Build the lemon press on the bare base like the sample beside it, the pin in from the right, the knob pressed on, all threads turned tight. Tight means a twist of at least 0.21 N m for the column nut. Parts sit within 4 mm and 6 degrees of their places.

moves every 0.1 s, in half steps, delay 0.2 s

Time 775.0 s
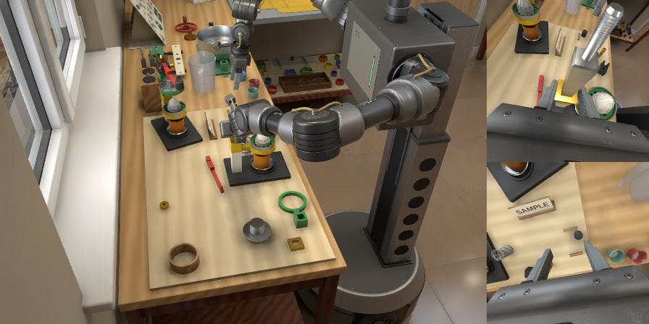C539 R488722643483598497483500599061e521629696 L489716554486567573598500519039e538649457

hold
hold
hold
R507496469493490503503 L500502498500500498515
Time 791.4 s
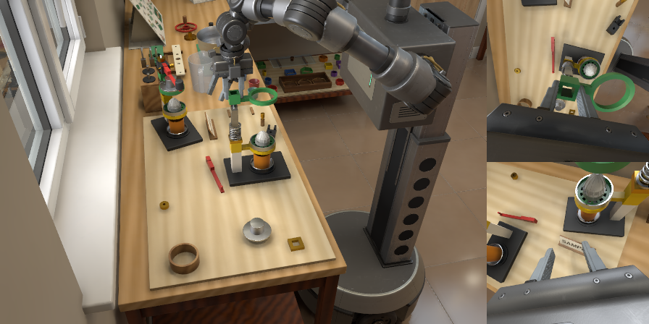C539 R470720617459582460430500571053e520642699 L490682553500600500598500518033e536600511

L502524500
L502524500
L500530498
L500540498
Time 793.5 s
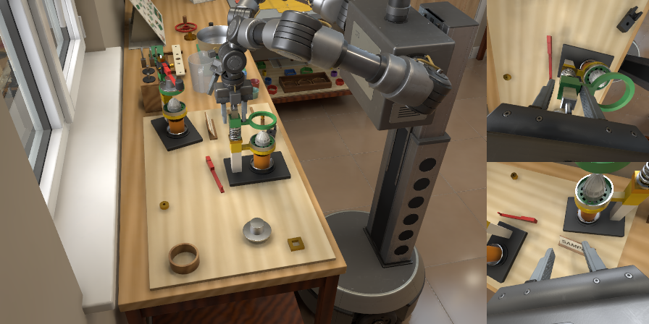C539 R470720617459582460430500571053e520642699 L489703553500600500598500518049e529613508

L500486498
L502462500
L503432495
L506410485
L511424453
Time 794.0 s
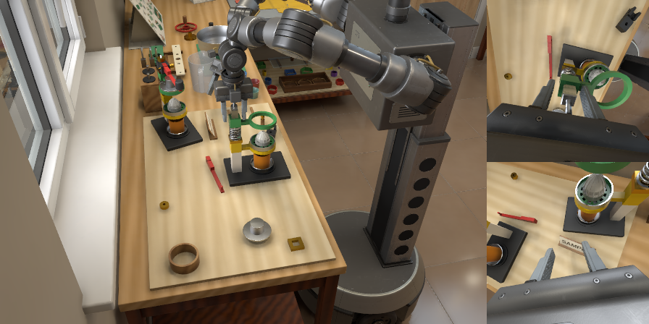C539 R470720617459582460430500571053e520642699 L489700552500600500598500518049e530611508

L520470414
L524520386
L526550379
L524566384e514526401
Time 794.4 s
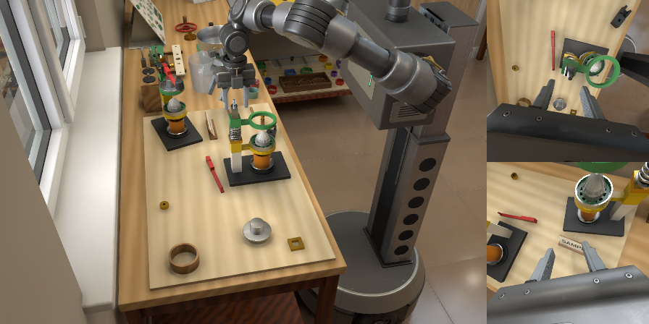C539 R470720617459582460430500571053e520642699 L492686544499600500598501518049e536602500

L524572393
L525576399
L525580399
L523584399
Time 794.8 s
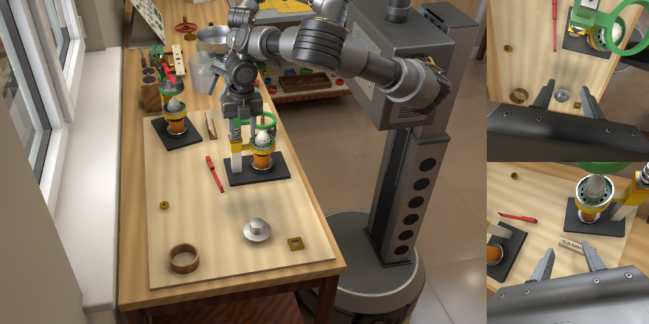C539 R470720617459582460430500571053e520642699 L496698521500600500598500518049e539607479

L520588402
L519590408e517574426
L520592412e518580430
L518590420e521584435
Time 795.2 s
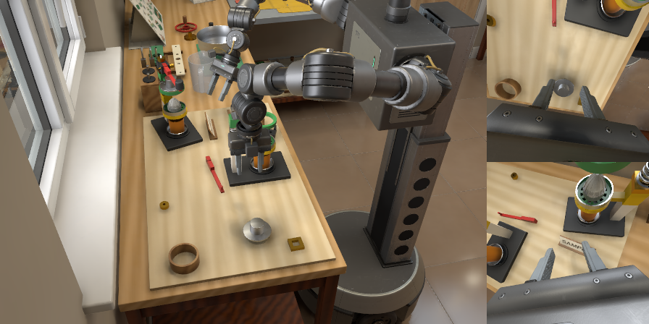C539 R470720617459582460430500571053e520642699 L501715500500600500598500518049e542618463

L515582434e517572453
L511564453
L506542475
L503524488
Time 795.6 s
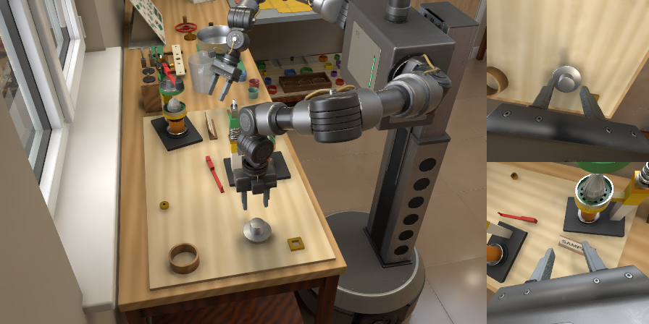C539 R470720617459582460430500571053e520642699 L505733484500600500598500518049e546634450

hold
R500500500
hold
hold
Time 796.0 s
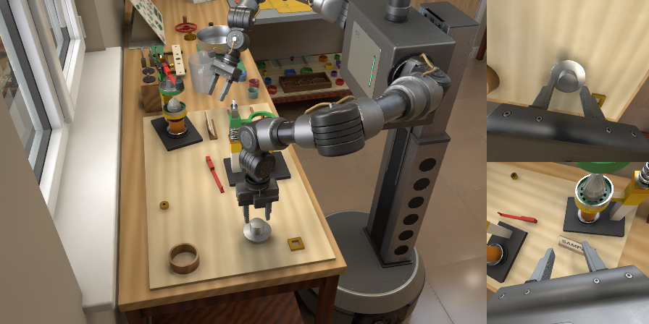C539 R470720617459582460430500571053e520642699 L505740481500600500598500518049e547638448

hold
hold
L500498502
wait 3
L500500500500500500511
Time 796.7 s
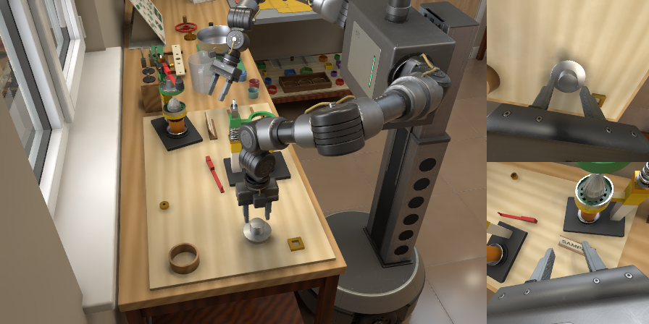C539 R470720617459582460430500571053e520642699 L505739481500600500598500518049e547638448

hold
hold
hold
L502512500
L502534500
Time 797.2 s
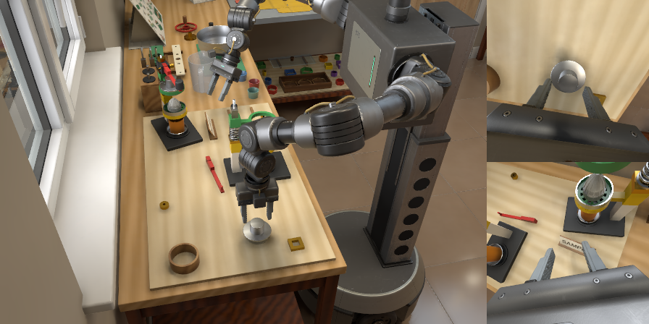C539 R470720617459582460430500571053e520642699 L505739481500600500598500518060e547638448

L502548500
L502546498
L500532500
hold
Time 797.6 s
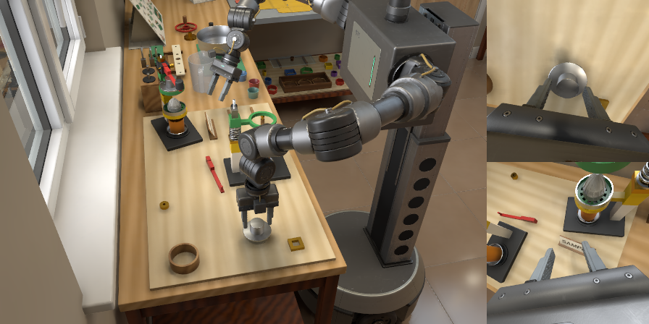C539 R470720617459582460430500571053e520642699 L506746481500600500598500518060e546642448

hold
hold
L500500500500500500475
hold
hold
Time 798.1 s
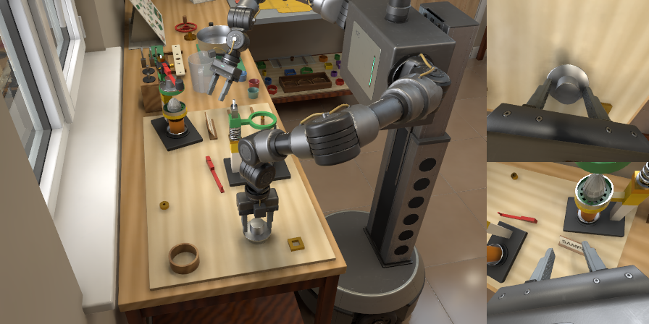C539 R470720617459582460430500571053e520642699 L506749481500600500598500518060e545645449

hold
hold
hold
hold
hold
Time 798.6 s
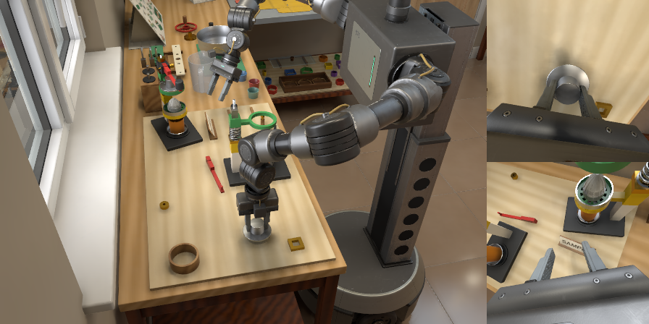C539 R470720617459582460430500571053e520642699 L506749481500600500598500518041e545645449

L502486502500500500493
L502460509500502500504
L502428527500504500500
L504404554500504500500
L506392573498506500500
L506390583498508500500e486422544
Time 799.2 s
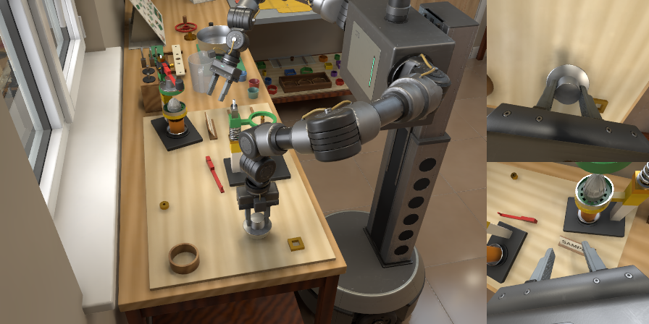C539 R470720616459582460430500571053e520642699 L506740484500600500599500516041e545637450

L507390588500510498500e487422550
L507394588500510498500e490426553
L508396590500510500500e491428557
L507398594500512500500e492428564
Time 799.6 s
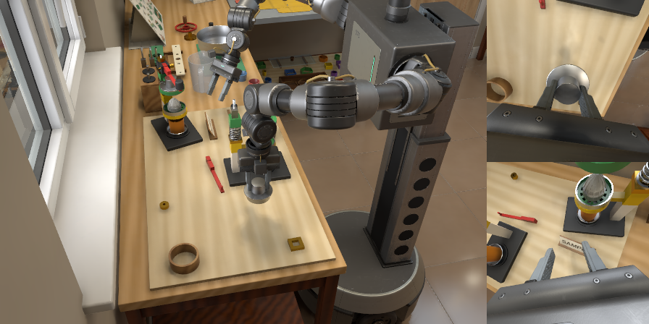C539 R470720617459582460430500571053e520642699 L507718501500600500599500511041e543622459

L508398600500512500500e492430570
L509404603500512500500e495436575
L509412607500510500500e503428587
L508420609500510498500e507426596
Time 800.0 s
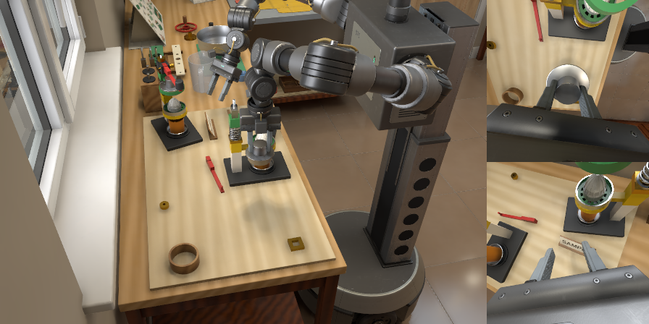C539 R470720617459582460430500571053e520642699 L508700517500600500600500504041e541611469

L509438615500510500500e502444601
L509466621502508500500e490474598
L509502605502506500500
L506532573500506500500
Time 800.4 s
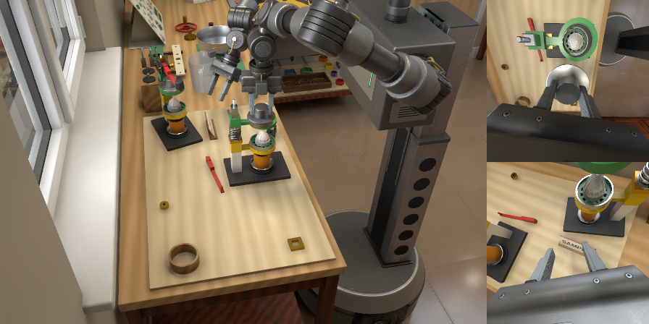C539 R470720617459582460430500571053e520642699 L510684540500600499600500497041e542598488

L503546540500504500500
L502544519
L501532506502502500500
L502522500
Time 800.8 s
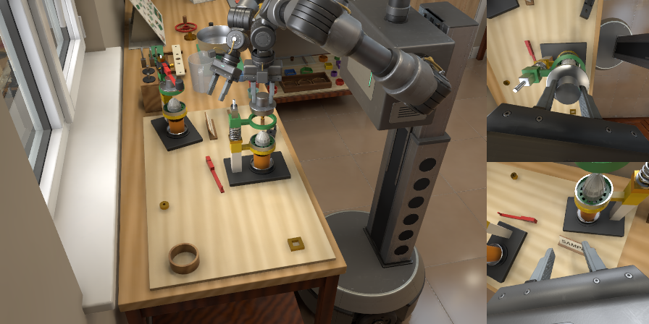C539 R470720617459582460430500571053e520642699 L512689556500600499600500493041e537600502

L502512500
hold
hold
L500498498
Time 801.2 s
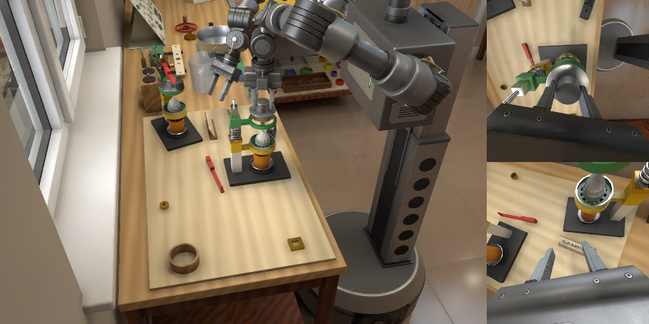C539 R470720617459582460430500571053e520642699 L512694557500600500600500492041e535604502

hold
hold
hold
hold
hold
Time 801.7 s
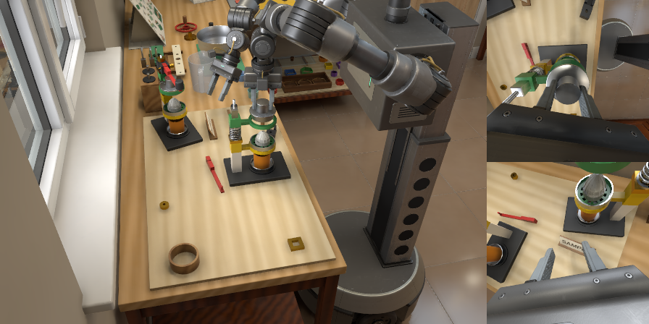C539 R470720617459582460430500571053e520642699 L512694557500600500600500492041e535604502

L500498498
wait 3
L502502500499500504500
L504508501499500506500
L504512501
L502516500
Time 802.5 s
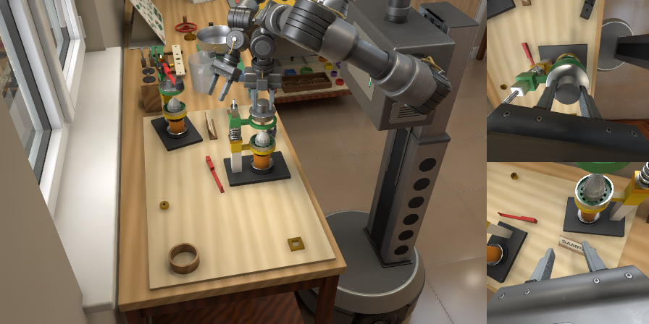C539 R470720617459582460430500571053e520642699 L512694557499600500600501492041e535604502

L500520500
L500522500
L500520500
L500518500
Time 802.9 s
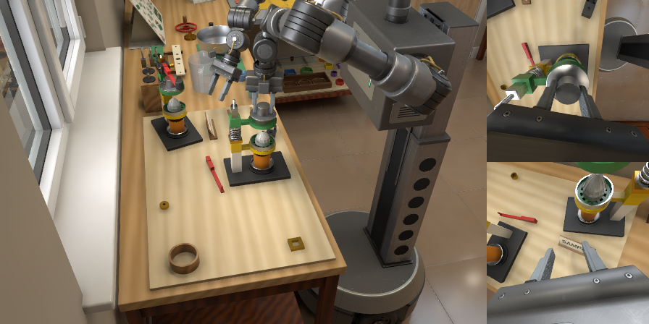C539 R470720617459582460430500571053e520642699 L512698557497600499600503492041e534606502

hold
L500502500
hold
hold
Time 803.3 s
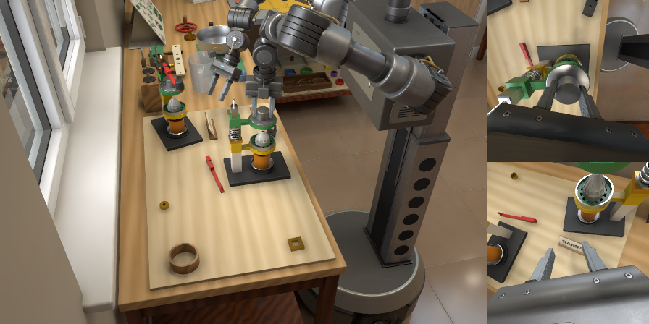C539 R470720617459582460430500571053e520642699 L512701557497600499600503492041e532608503

L500500500500500500523
hold
hold
hold
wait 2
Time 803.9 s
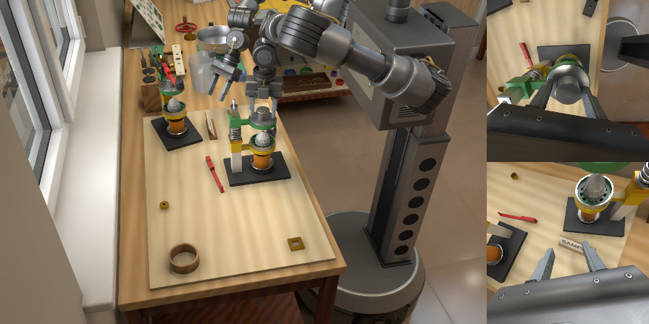C539 R470720617459582460430500571053e520642699 L512701557497600499600503492062e532608503

L500498498
hold
L500482500
L502458500
L507442479500498500500
L517446442500496500500
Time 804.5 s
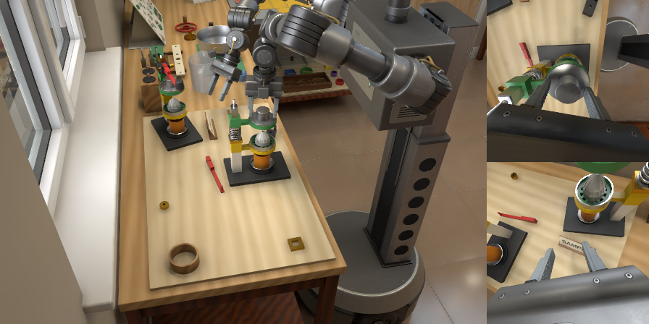C539 R470720617459582460430500571053e520642699 L512700557497600499600503492064e533607502

L526474405500494500500
L529516381500492500500e526502393
L531552372500490498500e522526386
L532568378500488498500e521542392
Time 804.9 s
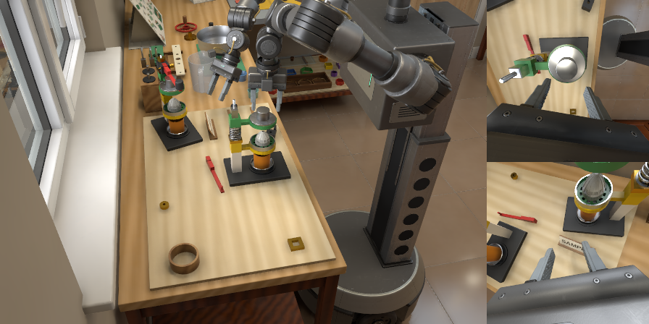C539 R470720617459582460430500571053e520642699 L515691547497600499600503494064e538601492

L531574384500488498500e522554396
L530578386500488498500e525558401
L530582388500488498500
L528588387500488498500
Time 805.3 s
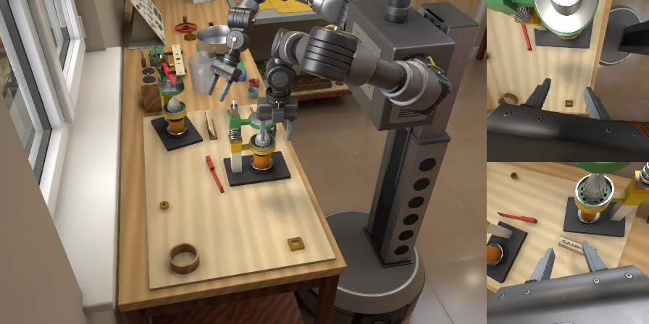C539 R470720617459582460430500571053e520642699 L521703522498600500600502502064e543609470

L527590391500488498500
L527592391498488500500
L525592397498488500500
L525596399500488500500e558590427
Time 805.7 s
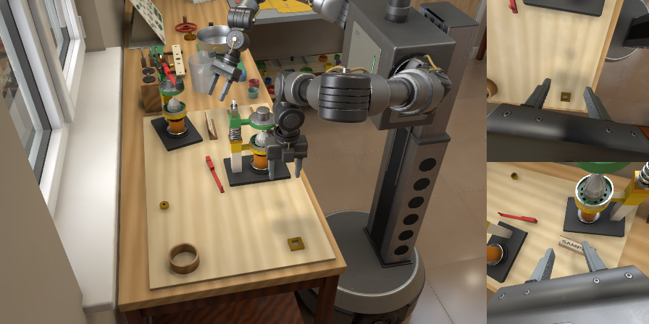C539 R470720617459582460430500571053e520642699 L526720500499600501599501510064e550623450

L523594407500490500500e557588437
L520588420500492500500e555588449
L515570442
L510548465500496500500
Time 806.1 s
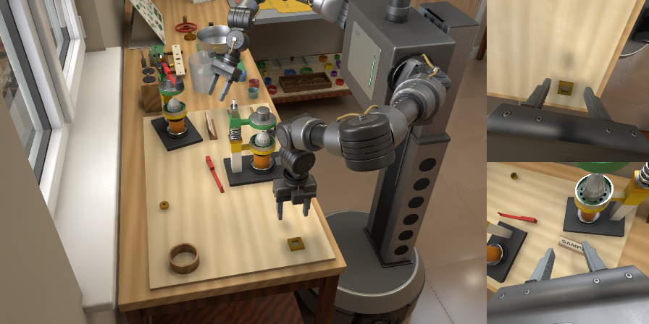C539 R470720617459582460430500571053e520642699 L532742477500600500598500519064e563644433

L504524484
hold
hold
hold
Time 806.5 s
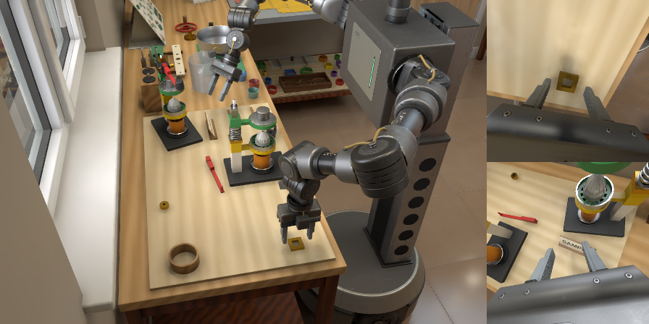C539 R470720617459582460430500571053e520642699 L534751471500600501598500521064e567650430

hold
hold
hold
L498500502
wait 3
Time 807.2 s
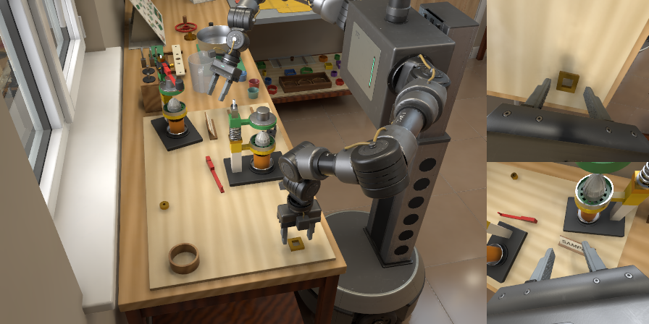C539 R470720617459582460430500571053e520642699 L534751471500600500598500521064e567650430

L500520500498500500494
L500538502
L500534502
hold
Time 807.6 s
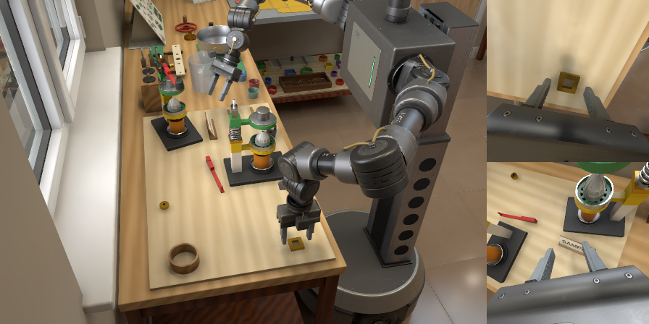C539 R470720617459582460430500571053e520642699 L533752471500600500598500521064e566650431

hold
hold
hold
hold
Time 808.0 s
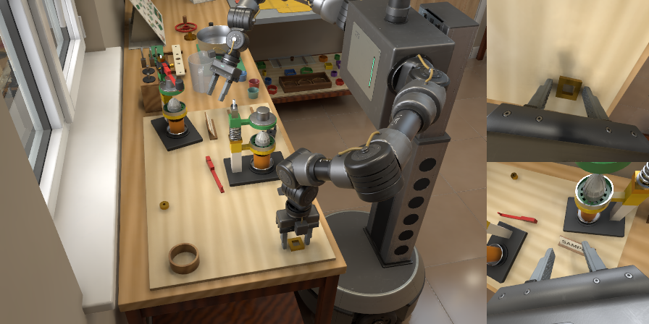C539 R470720617459582460430500571053e520642699 L533756471500600500598500521058e565653432

hold
hold
L500500498
hold
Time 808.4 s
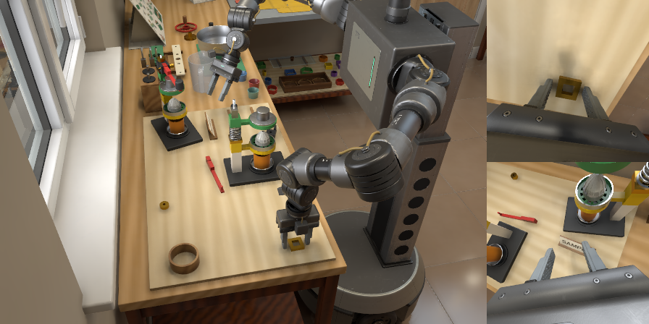C539 R470720617459582460430500571053e520642699 L533756471500600500598500521058e565653432

hold
hold
L500500500500500500474
hold
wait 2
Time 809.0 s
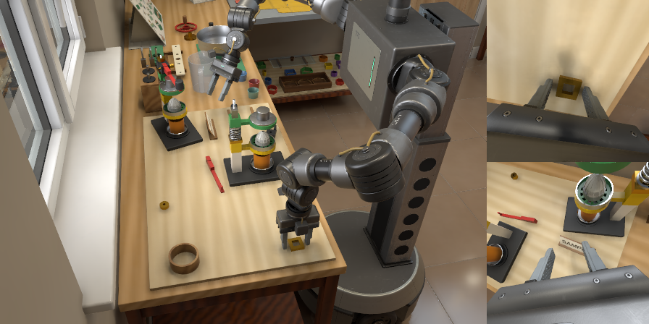C539 R470720617459582460430500571053e520642699 L533756471500600500598500521058e565653431

hold
hold
L499486504
L495462511500500500490
L486434527
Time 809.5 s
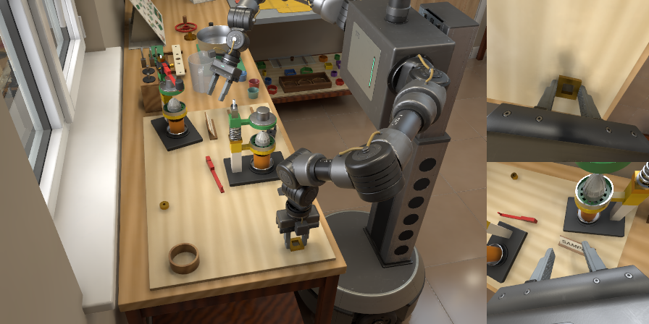C539 R470720617459582460430500571053e520642699 L533756471500600500598500521039e565653431

L472414551
L461404571
L457400582500502500500e443430553
L456400584e443426561
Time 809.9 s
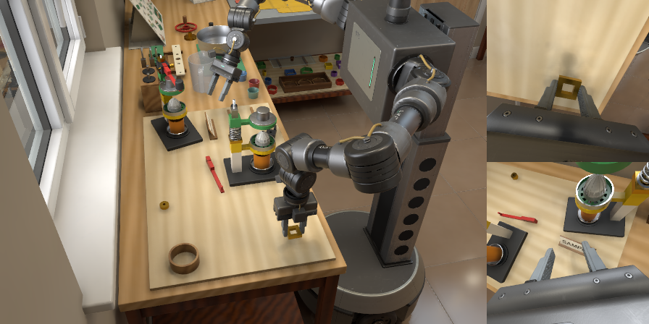C539 R470720617459582460430500571053e520642699 L530745476500600500598500521039e562647434

L456404584e448426564
L454406586e452414577
L453408588e459414583
L451406589e464420584
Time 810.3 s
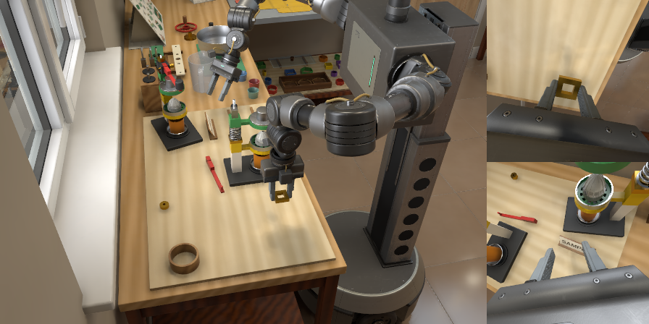C539 R470720617459582460430500571053e520642699 L521725493500600500598500520039e551632445

L451408591500502500500e468432585
L451410591e476424595
L450412593e481426600
L450414595e485438601
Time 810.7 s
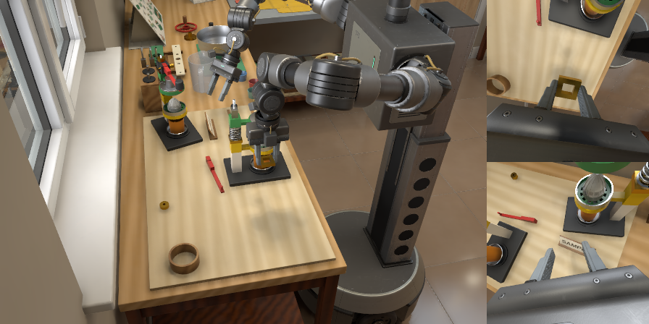C539 R470720617459582460430500571053e520642699 L512707510500600499598500520039e543616462

L450416595e485454601
L449422597e489456610
L447432597e497454620
L453448590500502500500e499466615
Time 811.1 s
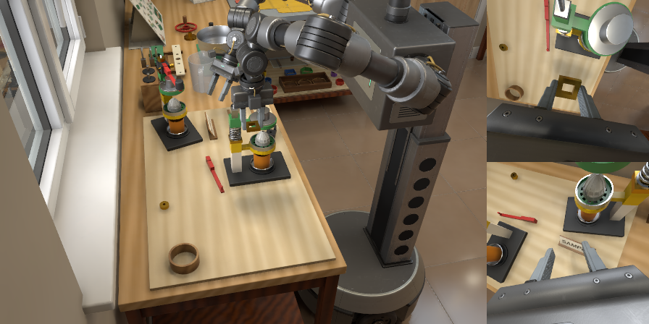C539 R470720617459582460430500571053e520642699 L502689529500600499598500519039e540604483

L460466575e497486596
L469488555
L480508534
L488516516
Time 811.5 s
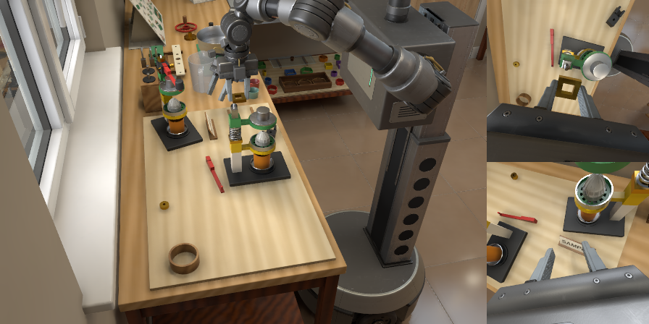C539 R470720617459582460430500571053e520642699 L492678548501600499598500519039e539597506

L495516505
L500512500
L502506500
hold
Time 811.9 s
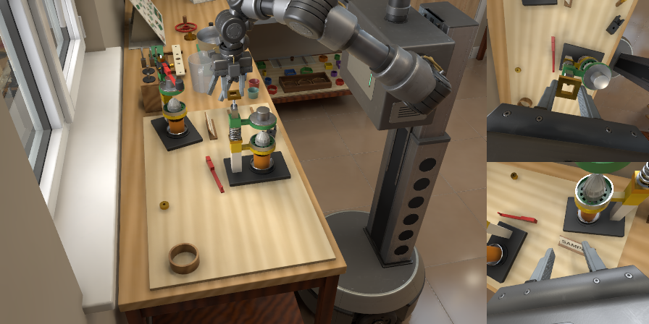C539 R470720617459582460430500571053e520642699 L489680552500600499598500519039e537600512

hold
hold
L502518498
L502538498
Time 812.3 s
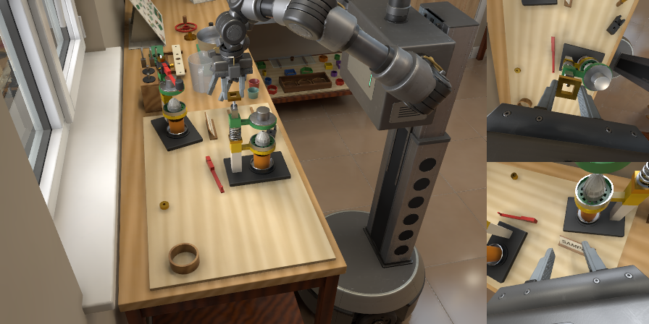C539 R470720617459582460430500571053e520642699 L489681553500600499598500519039e537600511

L502546498
L500538500
L500530500
L500526500
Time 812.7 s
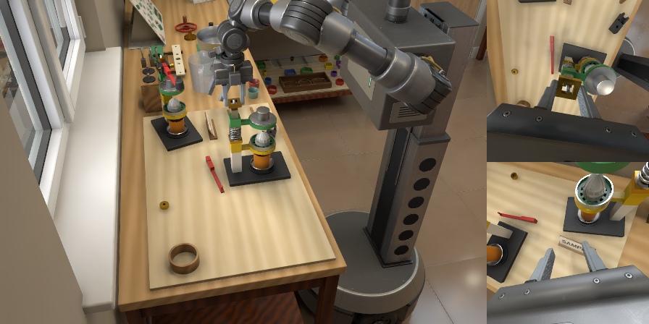C539 R470720617459582460430500571053e520642699 L490688552500600499598500519039e535603510

L502528500
L500532500
L500530500
L500524500
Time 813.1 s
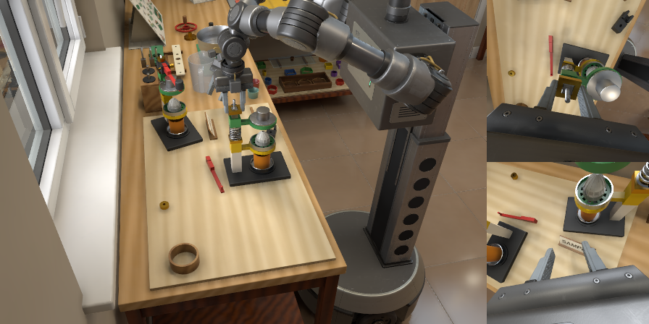C539 R470720617459582460430500571053e520642699 L490694553500600499598500519039e532607509

hold
L502502500502500500500
hold
hold
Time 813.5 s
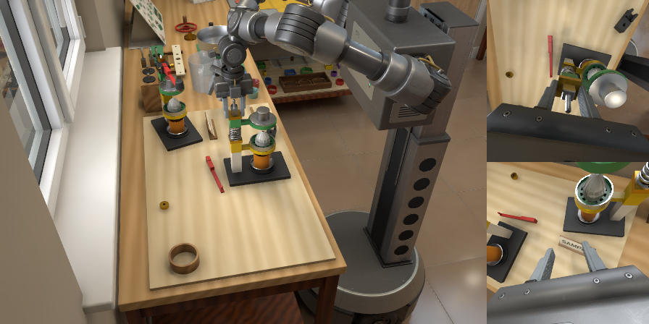C539 R470720617459582460430500571053e520642699 L490698553500600500598500519039e531610509

hold
R527500492507496497505 L500502500500500500516
R557500482513488495500
R590512473525478491500e472462451 L500500500
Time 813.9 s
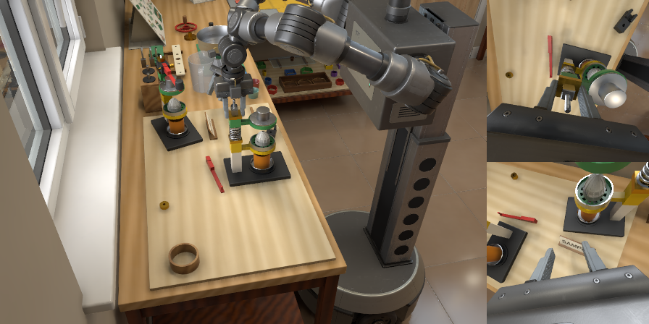C539 R470720617459582460430500571053e520642699 L490698553500600500598500519039e531610508

R609528470536472488500 L500494498
R621542466541464483500 L500472498
R624550467544458479500 L500448492
R622560468542456477500 L502438464501494504500
